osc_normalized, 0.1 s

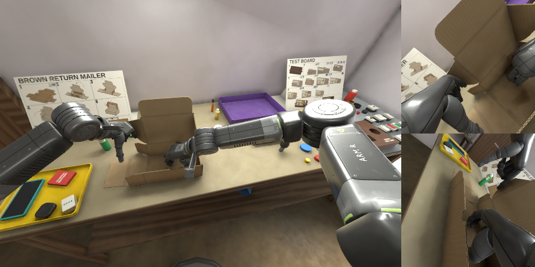R 485 -27 18, 15 -6 -99, 51 86 3, 49, tips 14 19 123, 23 83 125, 6 83 125, -10 40 65, -21 39 58. L 536 145 117, -1 0 -100, -95 32 1, 71, tips 15 12 123, 15 -104 124, 6 -44 75, -10 -40 66, -21 -39 60. Base. Camera 113 -19 541, 70 -18 -69, -23 -97 2

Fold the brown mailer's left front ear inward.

[0.000, 0.000, 0.000, 0.000, 0.000, 0.000, -0.20, 0.000, 0.000, 0.000, 0.000, 0.000, 0.000, 0.000, 0.000, 0.000, 0.000, 0.000, 0.000, 0.000, 0.000, 0.000, -0.022, 0.000, -0.002, 0.000, 0.000, 0.000, -0.49, 0.000, 0.000, 0.000, 0.002, -0.008, -0.007, 0.000, 0.000, 0.000, 0.000, 0.000, 0.000, 0.000, 0.000, 0.000, 0.000, 0.000, 0.000]
